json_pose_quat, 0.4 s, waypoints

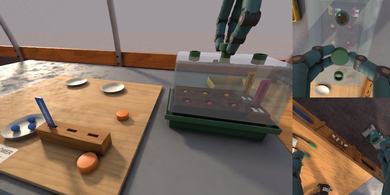R 166 -523 224, 0 0 -100, -71 70 0, 126, tips 0 -75 146, 12 74 147, -12 74 147. L 499 -40 177, 0 0 -100, -99 -10 0, 20, tips 0 19 145, 12 -19 146, -12 -19 146. Base. Head 18 29. Camera 191 28 208, 83 27 -48, 31 -95 0
{"right": {"position": [0.166, -0.523, 0.224], "rotation": [0.001, -0.386, 0.923, 0.000], "gripper": 0.126, "thumb": [0.000, -0.075, 0.146], "index": [0.012, 0.074, 0.147], "middle": [-0.012, 0.074, 0.147]}, "left": {"position": [0.499, -0.040, 0.177], "rotation": [0.002, -0.743, 0.669, 0.000], "gripper": 0.020, "thumb": [0.000, 0.019, 0.145], "index": [0.012, -0.019, 0.146], "middle": [-0.012, -0.019, 0.146]}, "base": [0.000, 0.000, 0.000], "head": [0.318, 0.498]}

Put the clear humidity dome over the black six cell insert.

{"right": {"position": [0.166, -0.523, 0.223]}, "left": {"position": [0.500, -0.039, 0.167], "rotation": [0.004, -0.745, 0.667, -0.004], "gripper": 0.006, "thumb": [0.000, -0.001, 0.136], "index": [0.012, -0.003, 0.140], "middle": [-0.012, -0.004, 0.140]}, "head": [0.316, 0.497]}
